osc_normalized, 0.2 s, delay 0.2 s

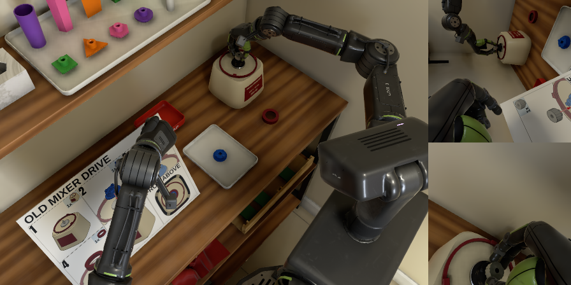R 588 -426 169, 0 0 -100, 98 -22 0, 16, tips 16 31 124, 24 63 125, 6 62 125, -10 40 62, -21 39 56. L 516 61 306, 69 -8 -72, 11 99 0, 31, tips 15 -15 124, 15 -78 125, 6 -44 74, -10 -40 66, -21 -39 60. Base. Camera 65 409 1144, 33 -44 -84, -79 -61 1

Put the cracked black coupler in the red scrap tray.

[-0.002, -0.006, 0.000, -0.013, -0.003, 0.501, 0.96, 0.000, 0.000, 0.000, 0.001, 0.005, 0.006, 0.000, 0.000, 0.000, 0.000, -0.001, -0.006, -0.004, 0.001, -0.009, 0.000, 0.000, 0.000, 0.000, 0.000, 0.000, 0.35, 0.000, 0.000, 0.000, 0.000, 0.000, 0.000, 0.000, 0.000, 0.000, 0.000, 0.000, 0.000, 0.000, 0.000, 0.000, 0.000, 0.000, 0.000]
